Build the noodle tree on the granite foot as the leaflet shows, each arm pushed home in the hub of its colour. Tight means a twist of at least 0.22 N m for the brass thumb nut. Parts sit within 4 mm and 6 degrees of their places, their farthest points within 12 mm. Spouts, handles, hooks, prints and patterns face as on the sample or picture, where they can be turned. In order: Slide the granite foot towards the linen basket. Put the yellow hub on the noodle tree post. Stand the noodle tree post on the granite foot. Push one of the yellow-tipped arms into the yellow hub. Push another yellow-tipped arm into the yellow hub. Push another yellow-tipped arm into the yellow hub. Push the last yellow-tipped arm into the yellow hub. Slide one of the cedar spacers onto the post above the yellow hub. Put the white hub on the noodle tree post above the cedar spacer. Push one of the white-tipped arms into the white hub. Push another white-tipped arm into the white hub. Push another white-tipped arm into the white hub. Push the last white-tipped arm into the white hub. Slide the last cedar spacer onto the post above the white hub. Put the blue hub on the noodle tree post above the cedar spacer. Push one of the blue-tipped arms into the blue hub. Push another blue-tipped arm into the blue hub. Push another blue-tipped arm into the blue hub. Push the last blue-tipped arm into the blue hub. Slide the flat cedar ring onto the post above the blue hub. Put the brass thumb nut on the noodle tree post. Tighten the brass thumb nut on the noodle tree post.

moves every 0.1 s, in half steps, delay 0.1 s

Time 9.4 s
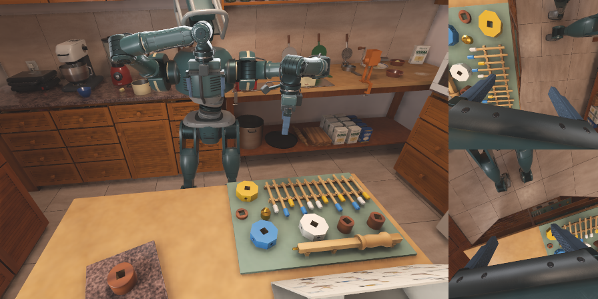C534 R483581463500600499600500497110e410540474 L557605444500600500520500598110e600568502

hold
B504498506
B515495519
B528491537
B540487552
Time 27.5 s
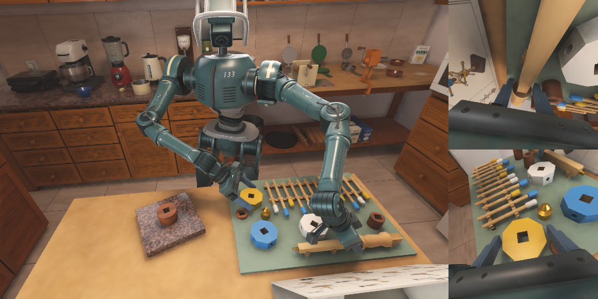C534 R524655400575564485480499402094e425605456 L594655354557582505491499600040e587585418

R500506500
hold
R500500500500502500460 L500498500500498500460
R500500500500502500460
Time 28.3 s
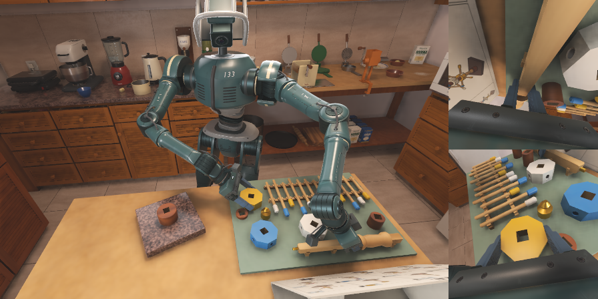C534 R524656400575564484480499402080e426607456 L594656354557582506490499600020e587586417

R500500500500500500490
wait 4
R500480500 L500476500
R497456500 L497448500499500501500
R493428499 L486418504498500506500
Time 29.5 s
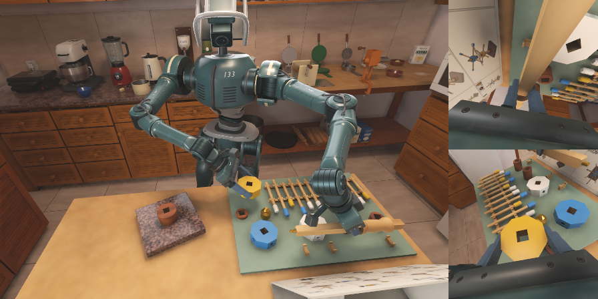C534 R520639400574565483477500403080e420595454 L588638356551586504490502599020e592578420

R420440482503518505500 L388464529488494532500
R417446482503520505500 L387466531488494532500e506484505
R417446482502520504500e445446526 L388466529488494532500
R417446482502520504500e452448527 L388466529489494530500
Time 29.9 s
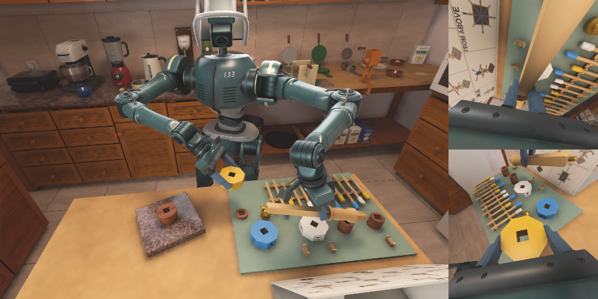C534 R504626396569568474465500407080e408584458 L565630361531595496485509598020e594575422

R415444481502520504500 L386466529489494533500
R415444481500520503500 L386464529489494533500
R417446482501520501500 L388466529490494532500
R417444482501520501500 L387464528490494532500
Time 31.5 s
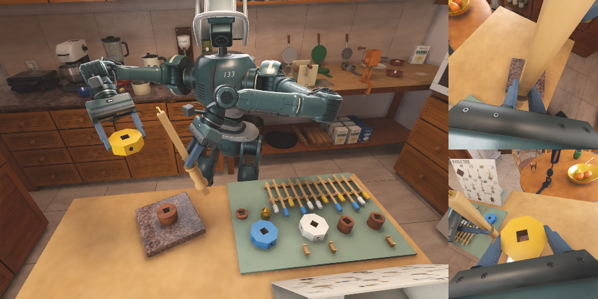C534 R433579381542567439418499443080e383561482 L469601385445577468458507590020e573572412

R425448484496518496500 L400514531495496533500
R444460488497514497500 L425522524496496526500e457532491
R461474492497510497500 L450520517497498519500e473522494
R481486497e500492503 L476512508e487514499
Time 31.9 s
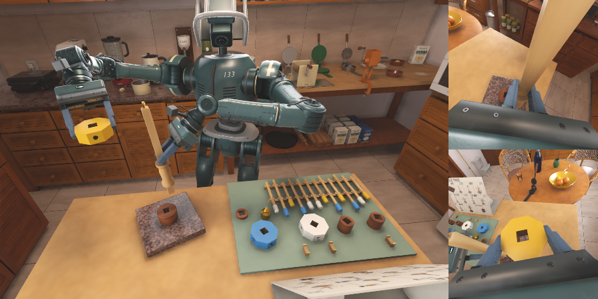C534 R417568377535564432411500454080e382558484 L447604392429560463454500589020e560580409

hold
R500498500
hold
hold
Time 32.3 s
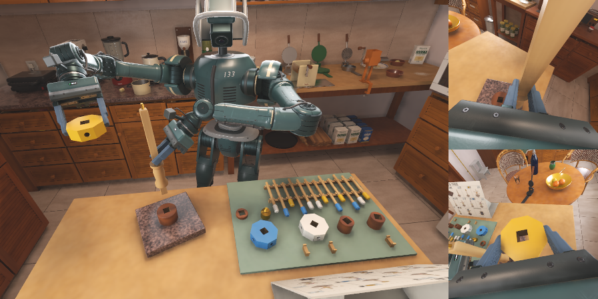C534 R415566377535563431411500455080e382557484 L445604392427558463454499589020e560581409

hold
L506500481
L512500460
L517500445499500501500
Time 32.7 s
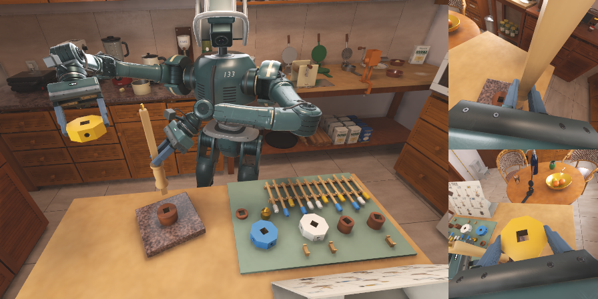C534 R415567377535563431411500455080e382557484 L446605390428558463454500589020e561581409

L518502444
L513508455
L508516470
L503520484499498499500
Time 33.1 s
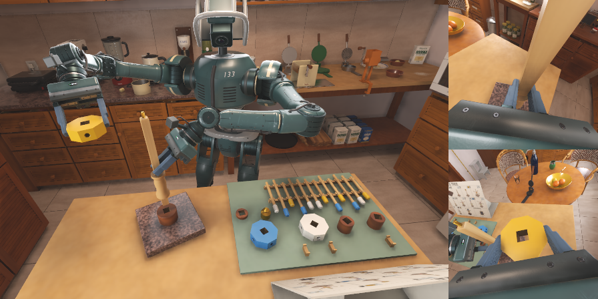C534 R415567377535563431411500455080e382557484 L449606380427558463454500589020e563582409

L502522494
L501520501
L501518501
L500518500
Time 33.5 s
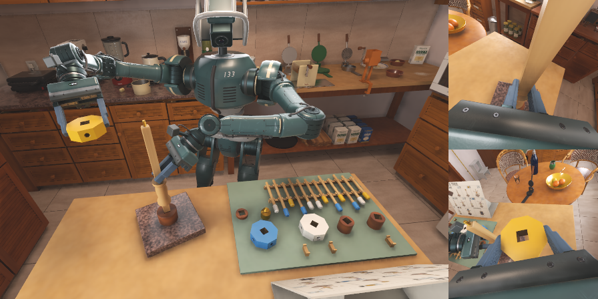C534 R415567377535563431411500455080e382557484 L450610378428558462454500589020e563584409

L500520500
L500522500
L501528499
L500526497
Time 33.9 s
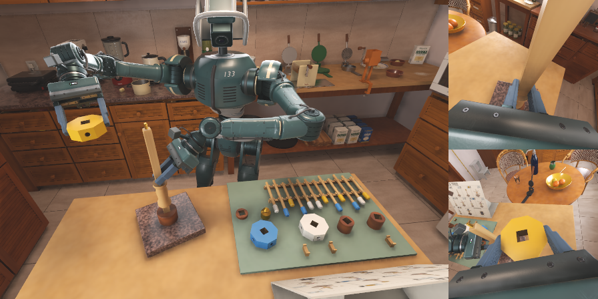C534 R415566377535563431411500455080e382557484 L450612378427557462454500589020e564585410

hold
hold
hold
L500528500e500502500
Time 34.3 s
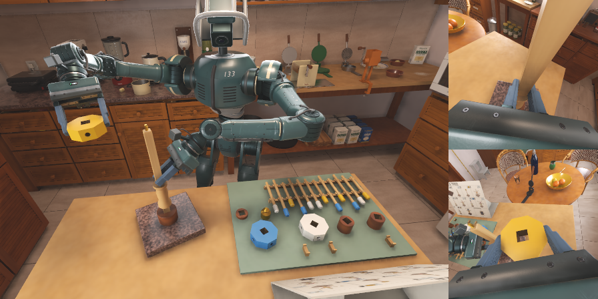C534 R415567377535563431411500455080e382558484 L450613378427557462454500589020e564586410

L500536500
L500542497501500499500
L500544497
L500544497
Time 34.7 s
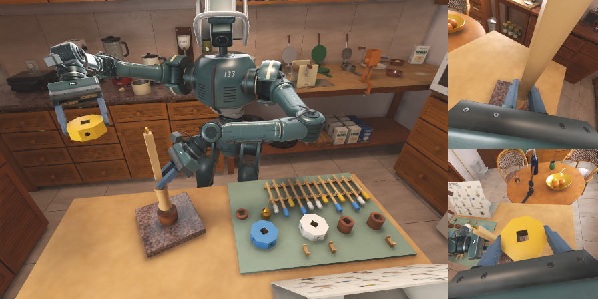C534 R415566378535563431411500455080e382558484 L450616378426556462454500589020e564587410

L500544500
L500542500
L500542500500500497500
hold
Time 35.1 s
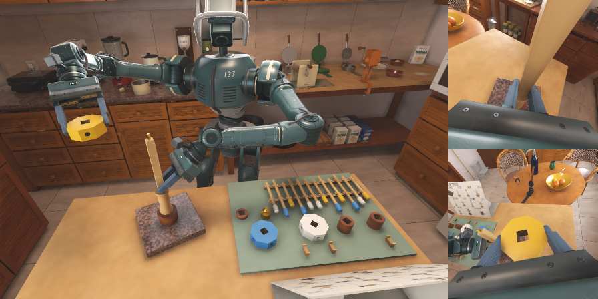C534 R415566377535563431411500455080e382558484 L450620378426555462454500589020e564590410

hold
hold
L501514499501500499500
L501502499500500500500
L501498499
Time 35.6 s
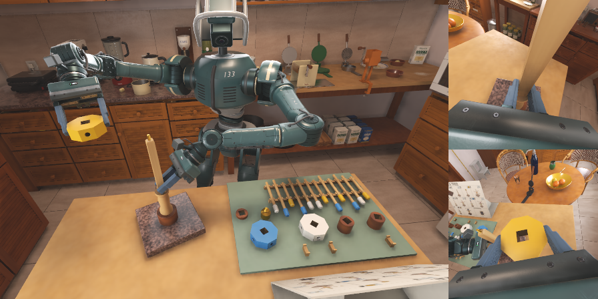C534 R415567377535563431411500455080e382558484 L449621379426554461454501589020e565591410

L501498499500500500520
hold
hold
hold
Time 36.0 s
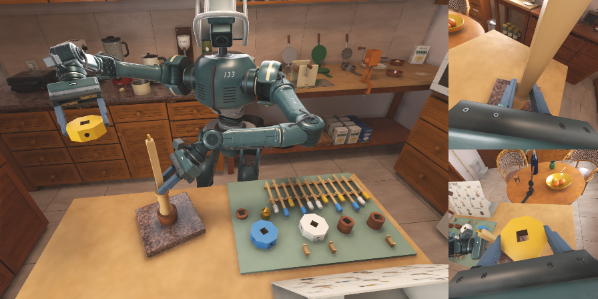C534 R415567377535563431411500455080e382558484 L450620378425554461454501589033e565591410

hold
hold
R501500501 L501500501
R508500509 L515490508
R517500523 L532478515
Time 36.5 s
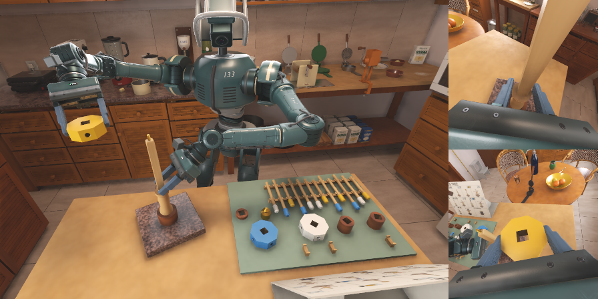C534 R416567377535563431411500455080e382558484 L450620379426554461454501589040e565591410

R528498538 L553462515496504496500
R538498547 L564454506491508486500e553452510
R544498556 L555460474482518476500e537438506
R546500560501500501500e489496522 L538472443475528465500e506444500
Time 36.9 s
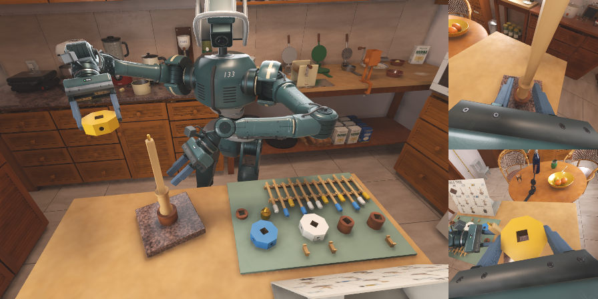C534 R422567386534563431410500456080e379557490 L461612380428557462458508590040e574585412

R547502561e486488536 L530478425474534460500e487454496
R546500560500498500500e489484536 L525480423474538460500
R543498557 L527480425474538463500
R538500550 L525482433478536467500
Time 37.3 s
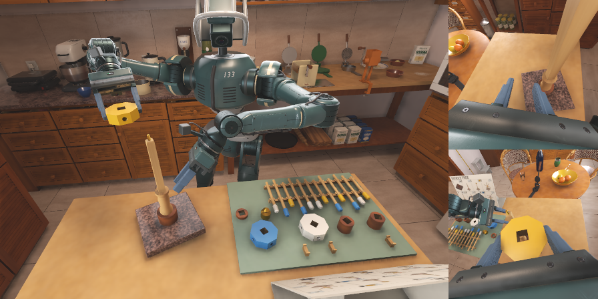C534 R432566398534563431411499455080e376555497 L468607365436570467488533594040e573575411

R529500537 L517486451484528475500
R518500524 L512490465489518482500
R511500512 L507496483492510491500
R504500504
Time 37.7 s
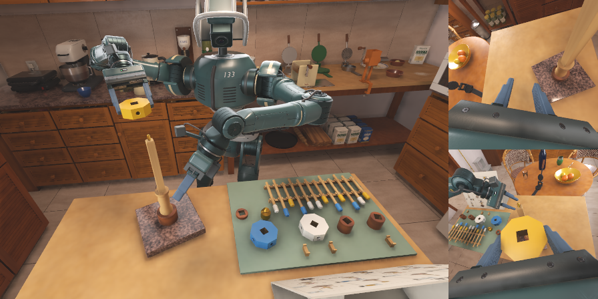C534 R437567405535563431411500455080e375554501 L471605356443577471510542590040e567572410

hold
hold
R509498481
R520498459
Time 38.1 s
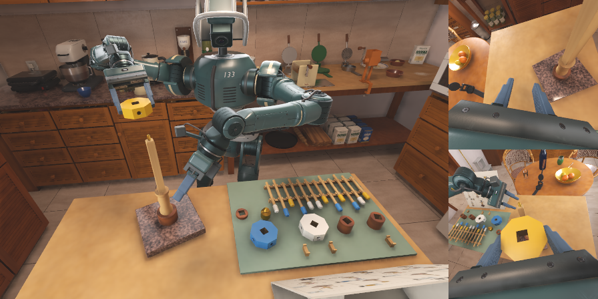C534 R438567405535563431411500455080e375554501 L472605355443577470511543590040e566572410

R533500439500500503500
R537500428
R540500425
R540500425
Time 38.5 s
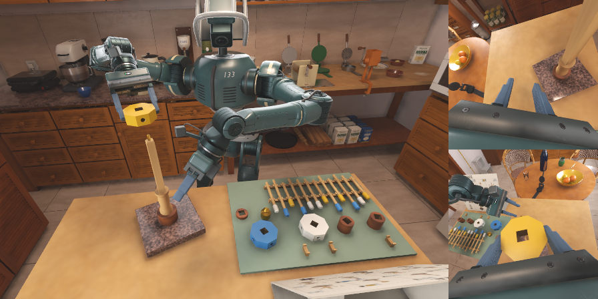C534 R444566392534564431411499455080e381551490 L472605355443577470511543590040e567572410

R534504431
R529510443e540494455
R516518466
R506520487
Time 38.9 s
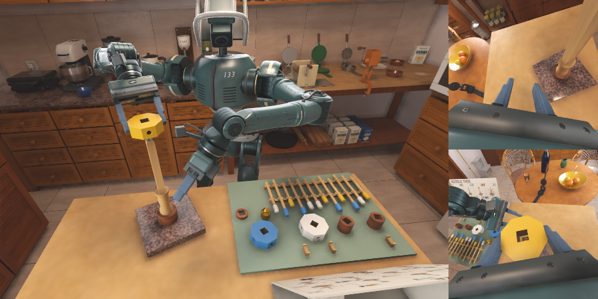C534 R452568379534564431411499455080e391550478 L472605355443577470511543590040e567572410

R499524499500502500500
R499522501
R501520501
R500518500
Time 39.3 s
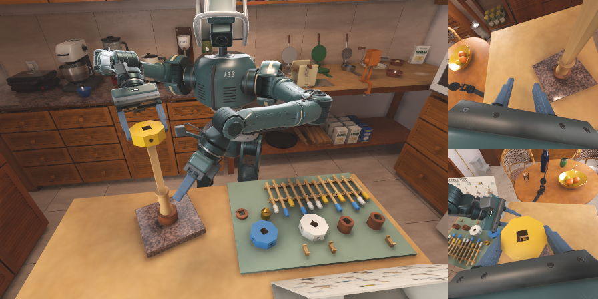C534 R452573378533564431410499456080e391551477 L472605356443577470511543590040e566572410

R499518501
R499516501
R500508500
hold
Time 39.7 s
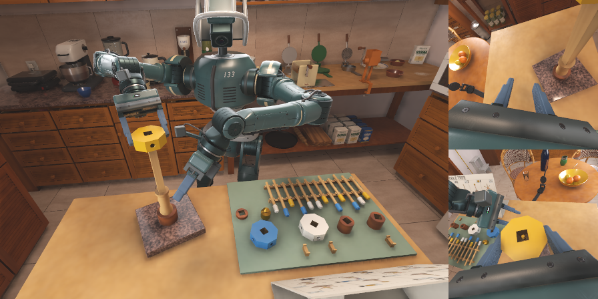C534 R452576378533564431410499456080e391553477 L472605356443577470511543590040e567572410

R500500500
R500500500
R500504500
R500524500
R500548500
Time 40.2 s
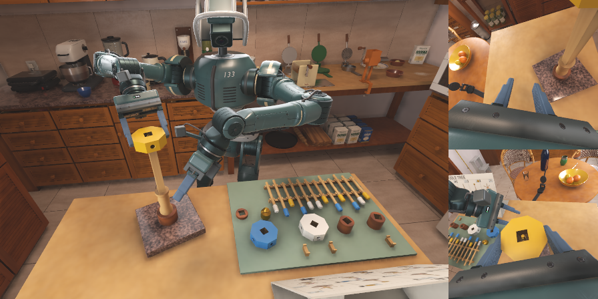C534 R452577378533564431410499456080e390553477 L472605355443577470511543590040e567572410

R497568500
R497578500
R500584500
R500584500
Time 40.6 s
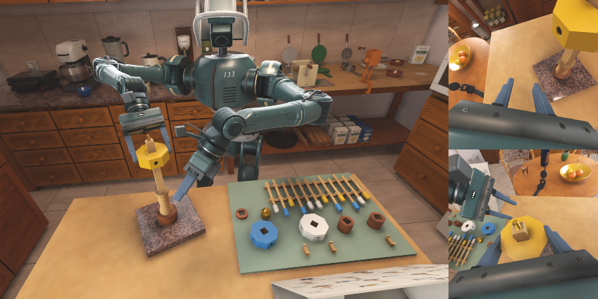C534 R451592378533564431410499456080e388558476 L472605356443577470511543590040e567572410

R497584500e494534495
R497580500e496530496
R497576500e498532493
R500568500e497528497
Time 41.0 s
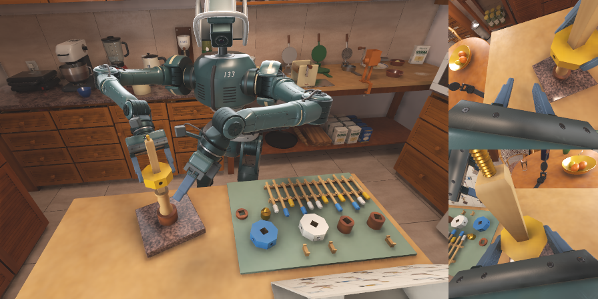C534 R451609378533564431410499456080e387566475 L472605356443577470511543590040e567572410

R500552500e499520499
R500534500499500499500
R500516500
hold
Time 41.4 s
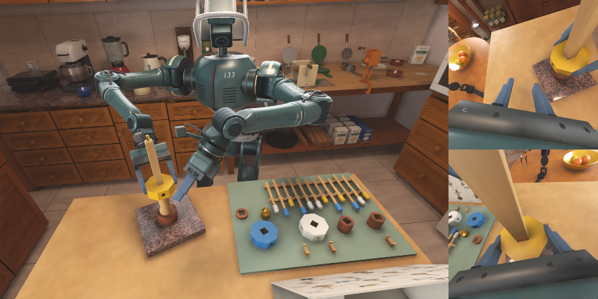C534 R451619378534563431410499455080e387571474 L472605356443577470511543590040e566573410

hold
hold
R500502500501500501514
hold
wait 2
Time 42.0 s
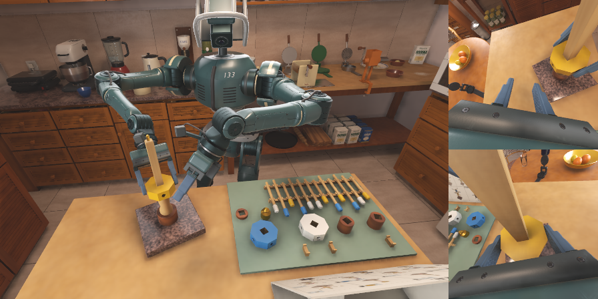C534 R451619378534564431410499455089e387571474 L472605356443577470511543590040e566572410

hold
hold
R495492509 L504504504498506496481
R487478523 L512514513498514487500
R480464544500496503500 L523526526496526478500
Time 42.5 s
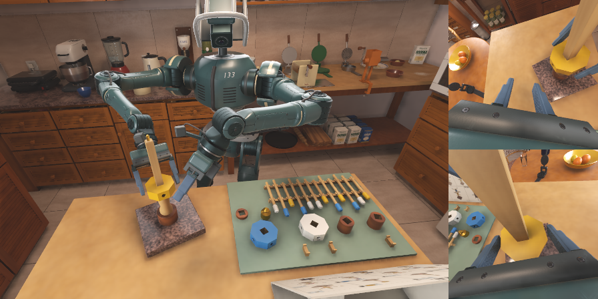C534 R450618379534564431410499456094e386570476 L472605356444578472515543589034e567572410

R477456562502490510500 L532538536493536469500
R480468568504480520460 L538544545494544465500
R492496560509468529460 L541546547497548465500
R499516552513458533460 L542546546498552466500
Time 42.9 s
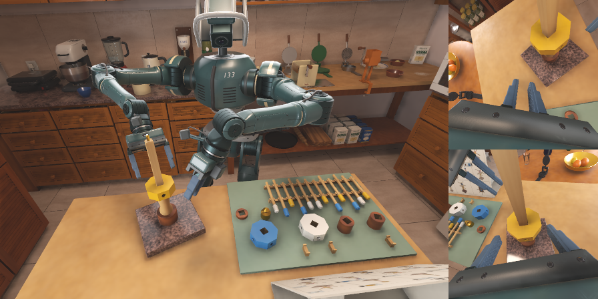C534 R446611390534567434414493449093e381566484 L478612363454587480542541581021e568573410

R501524549515454535460 L541546544501552469500
R500522548512452532460 L539544546503552470500
R501522549512450529460 L541544547506554473500e500498500
R501524549514448526465 L542544546508556473500e496502499
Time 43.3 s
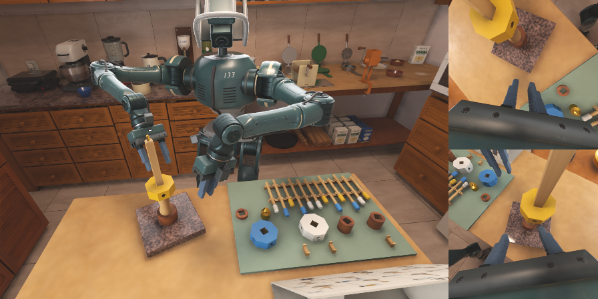C534 R446615401534581451438480424057e380564485 L486622373471595495577527558021e569574411

R504522549514448523500 L542542546511554475500e496506499
R503522548512448519500 L539542546513554479500
R501520549512446516500 L539540546514554481500
R501518544512452513500e505500491 L535534539515546484500
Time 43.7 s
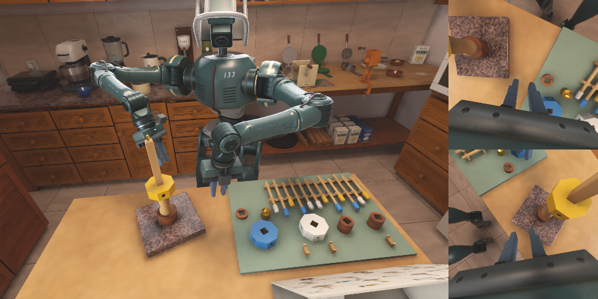C534 R447620411533590472474481405022e381564484 L495631383489599510597508524021e568575410

R501514535509460511500 L527528530513536488500
R501508523506474505500 L517516517508522494500
L506506508
hold
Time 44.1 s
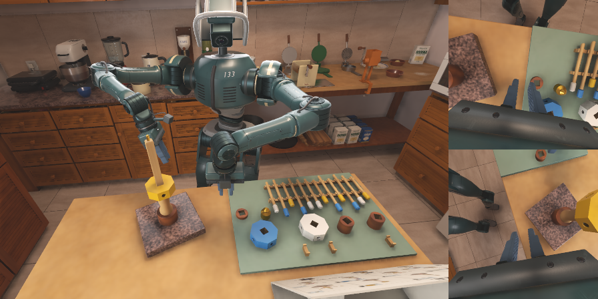C534 R447623419532594488503486401022e381565483 L501636389502598520600498497021e567577410

L500500500500500500500
hold
hold
B500501503
B500504512
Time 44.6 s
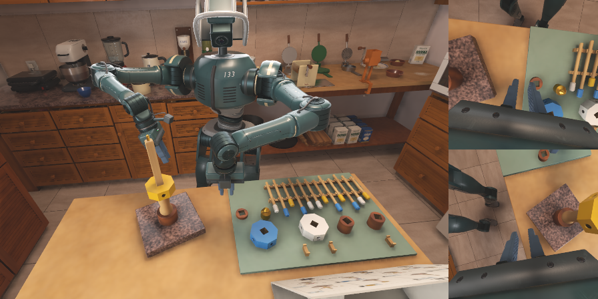C534 R447623419532594489504487401022e381565483 L501637389502598521600498496021e567577410

B500510524
B499515537
B498520549
B498524560
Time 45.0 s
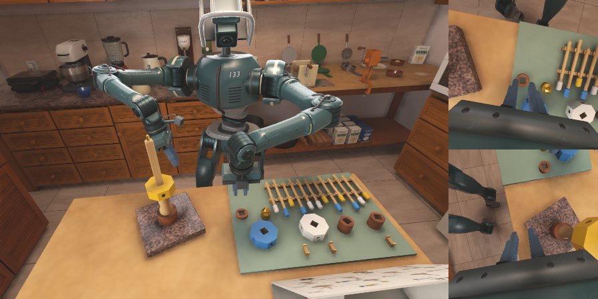C534 R459623413533594491512487402022e387565474 L516637388501598521600498505021e577577413

B497527568
B497529574
B497530576
R499500501 B497531579
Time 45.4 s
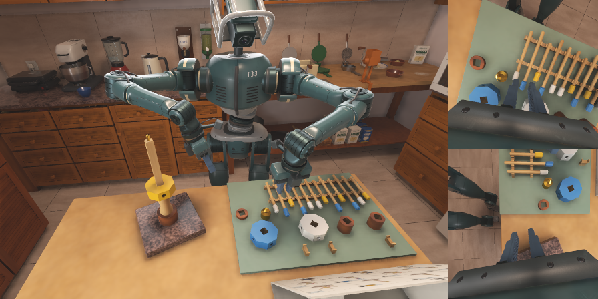C534 R493623404534594498532487406022e408565450 L553637391497598520597498525021e607577427

B496530577
B496529575
B497527568
B498524560
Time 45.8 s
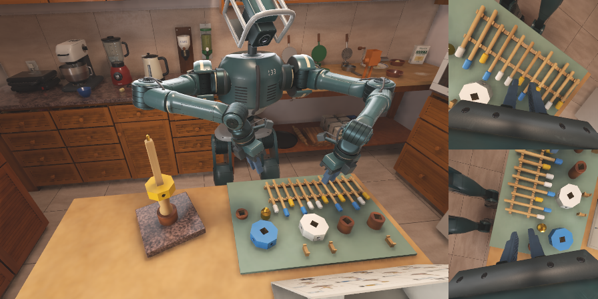C534 R531623403533594506552487415022e439565428 L593637403492598519589499546021e637577451

B499520551
B499515540
B499511527
B500505514
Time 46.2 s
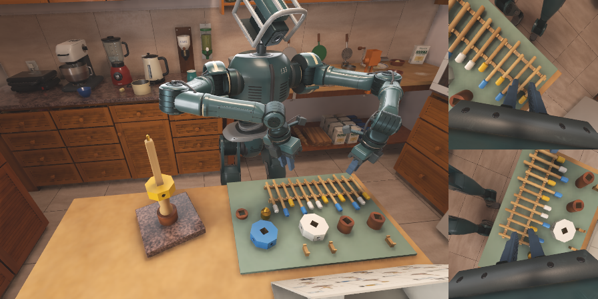C534 R554623406532594510563487424022e462565417 L616637415489598518582499558021e654577470

hold
hold
hold
hold
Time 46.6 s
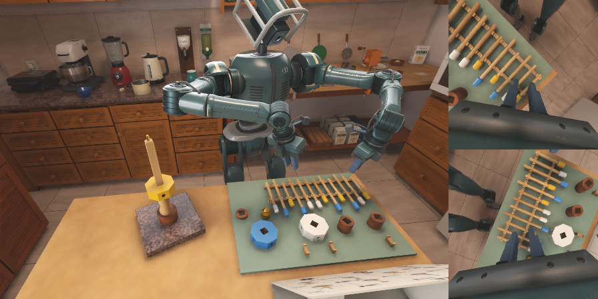C534 R556623406532594511564487424022e466565416 L617637416489598518581498559021e657577473

hold
hold
R500502500500498500500
R500510503500488503500 L494504500503506500500
R500520503503474505500 L489508498507512501500
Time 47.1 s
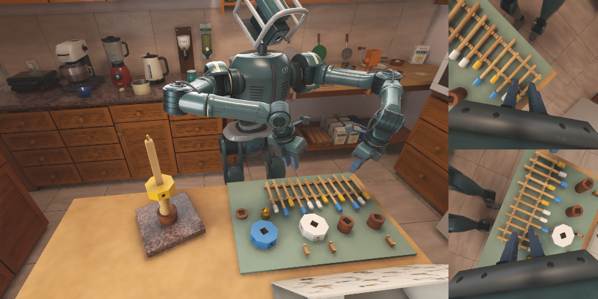C534 R556623406532594511564487425022e466565416 L617637416489598518581498559021e657577473

R499532504506462508500 L481514497511520502500
R499540504508452509500 L477516498513526504500
R499542507509448508500 L473518497514530505500
R500542508512446508500 L470520497516532506500
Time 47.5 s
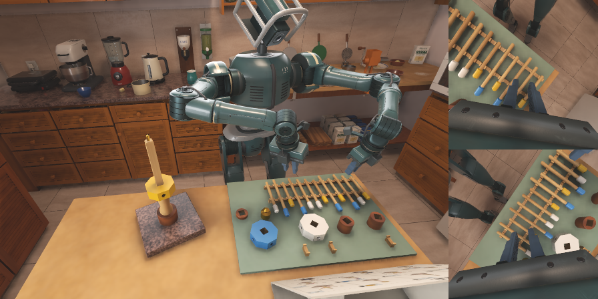C534 R556629407523595521582493443022e471569414 L614639416491596526588496547021e652579468

R499542507514448505500 L470520497517534507500
R499542507514448502500 L470520497517534507500
R499542507517450499500 L473518497517528507500
R500540506517452499500 L476516497515524508500
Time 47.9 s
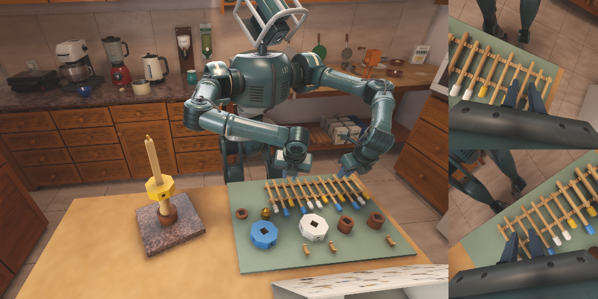C534 R556638409508593536597500478022e481576412 L608643415494592539597496524021e643582460

R500532503515462498500 L484512497510518506500
R500522503513470498500 L487508499507514504500
R499510501
Re506496500 L497500500501502501500
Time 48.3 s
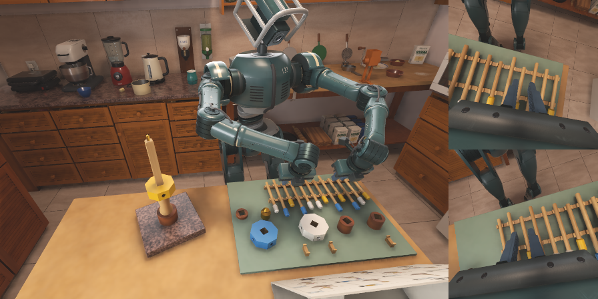C534 R556645409497588548600500507022e490583411 L604646415496587548599499510021e636585456

R500500500500500500500
hold
hold
R499520501 L501520499
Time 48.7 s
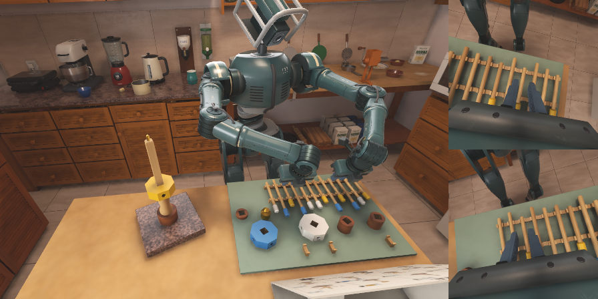C534 R556645410496587548600500509022e491583411 L603646415496587549600500509021e635586456

R499540501497500500500 L500540500
R501548501 L500548500
R501542501 L500542500
R500536500 L500536500
